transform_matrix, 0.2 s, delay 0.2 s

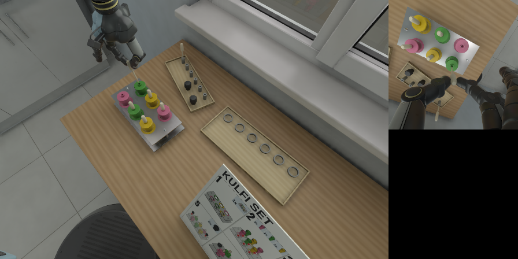R 716 -79 216, -1 1 -100, 17 98 1, 8, tips 0 -16 176, 30 101 173, 0 15 178, -30 101 173. Base. Camera 304 -419 689, 42 13 -90, 26 -97 -2
matrix: -0.985 0.174 -0.005 0.716 0.173 0.985 0.014 -0.079 0.008 0.013 -1.000 0.216; gripper: 0.008; thumb: 0.000 -0.016 0.176; index: 0.030 0.101 0.173; middle: 0.000 0.015 0.178; ring: -0.030 0.101 0.173
base: 0.000 0.000 0.000

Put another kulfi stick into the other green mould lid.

matrix: -0.985 0.174 -0.014 0.718 0.172 0.983 0.063 -0.083 0.025 0.060 -0.998 0.201; gripper: 0.000; thumb: 0.000 -0.013 0.174; index: 0.030 0.102 0.173; middle: 0.000 0.009 0.176; ring: -0.030 0.102 0.173
